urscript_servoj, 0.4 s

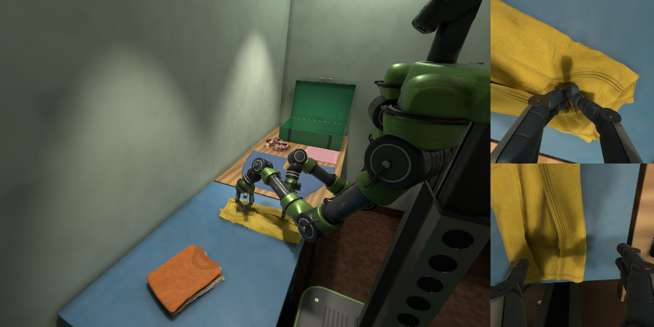R joints -7 -8 127 42 -109 114, 382 -113 78, 0 0 -100, 2 -100 0, 126, tips 0 -75 145, 12 73 147, -12 74 147. L joints -35 23 83 -35 -83 -129, 577 -41 48, 0 6 -100, 94 34 2, 0, tips 0 2 145, 12 1 146, -12 -9 148. Torso joints 579. Base. Camera 210 761 742, 37 -81 -46, -90 -43 2
servoj([-0.1257, -0.1311, 2.2242, 0.7380, -1.8999, 1.9978]) # right
rq_move(0) # right
set_thumb([0.000, -0.075, 0.145]) # right
set_index([0.012, 0.073, 0.147]) # right
set_middle([-0.012, 0.074, 0.147]) # right
servoj([-0.6095, 0.4068, 1.4447, -0.6061, -1.4463, -2.2560]) # left
rq_move(255) # left
set_thumb([0.000, 0.002, 0.145]) # left
set_index([0.012, 0.001, 0.146]) # left
set_middle([-0.012, -0.009, 0.148]) # left
set_torso([0.579])
set_base([0.000, 0.000, 0.0000])

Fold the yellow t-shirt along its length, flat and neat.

set_thumb([0.000, -0.074, 0.146]) # right
set_index([0.012, 0.074, 0.146]) # right
set_middle([-0.012, 0.074, 0.146]) # right
servoj([-0.6158, 0.4130, 1.4310, -0.6323, -1.4418, -2.3190]) # left
set_thumb([0.000, -0.026, 0.126]) # left
set_index([0.012, 0.021, 0.133]) # left
set_middle([-0.012, 0.016, 0.134]) # left
set_base([0.000, 0.000, -0.0004])
